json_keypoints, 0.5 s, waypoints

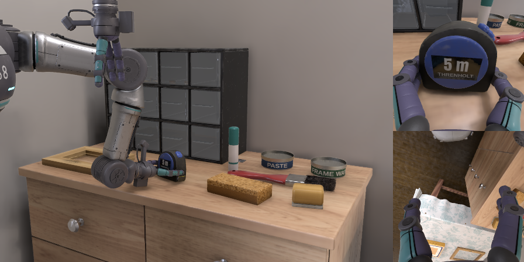R 272 46 280, 0 0 -100, 0 100 0, 83, tips 0 -50 96, 8 49 97, -8 49 97. L 313 380 28, 65 74 -19, 75 -66 0, 70, tips 0 40 96, 8 -41 97, -8 -42 97. Camera 459 -580 331, -8 97 -21, 100 8 0
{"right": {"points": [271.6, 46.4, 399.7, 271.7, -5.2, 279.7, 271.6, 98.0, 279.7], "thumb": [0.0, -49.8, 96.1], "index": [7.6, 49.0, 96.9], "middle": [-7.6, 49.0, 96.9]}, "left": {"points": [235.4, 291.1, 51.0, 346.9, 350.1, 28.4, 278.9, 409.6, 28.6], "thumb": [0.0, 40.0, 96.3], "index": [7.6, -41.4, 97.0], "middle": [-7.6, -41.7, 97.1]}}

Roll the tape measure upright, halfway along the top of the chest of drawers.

{"right": {"points": [271.8, 46.6, 399.6, 272.0, -5.0, 279.6, 271.8, 98.2, 279.6]}, "left": {"points": [234.4, 290.6, 47.9, 347.3, 348.4, 25.0, 276.6, 410.1, 24.6], "thumb": [0.0, 42.3, 96.1], "index": [7.6, -43.6, 96.9], "middle": [-7.6, -44.0, 97.0]}}
